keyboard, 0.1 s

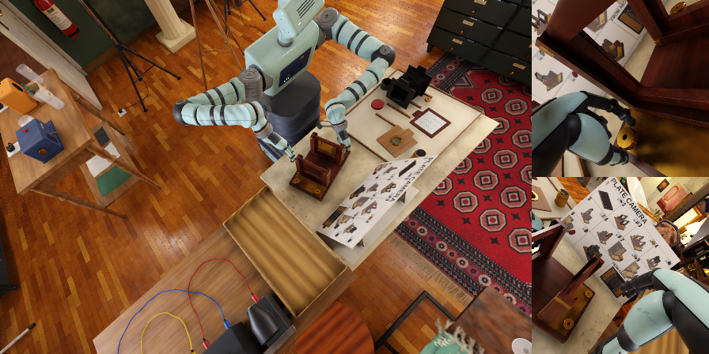R -94 783 455, 0 100 0, 77 0 -64, 81, tips 13 -10 103, 18 89 104, 3 90 105. L 155 997 561, 0 100 0, -44 0 90, 6, tips -2 -28 104, 28 -55 105, 6 -37 59. Base. Camera 1037, -18 89 41, 98 20 0

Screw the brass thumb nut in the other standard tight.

L> z10 thumb 6 1 0 index -6 -1 0
